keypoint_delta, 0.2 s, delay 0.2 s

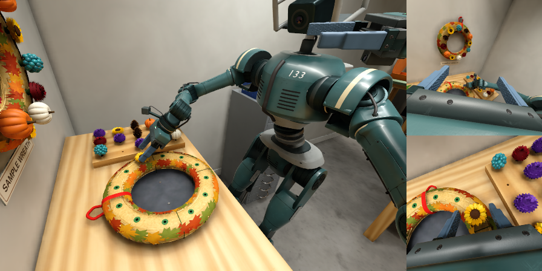R -199 405 541, -65 74 -19, -29 -1 96, 66. L 199 3 356, -95 7 30, 29 -12 95, 110. Base. Camera 473, 3 51 86, 100 -5 0

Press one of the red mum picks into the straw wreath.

R437476538509501492497500488 L500500500 B500500500
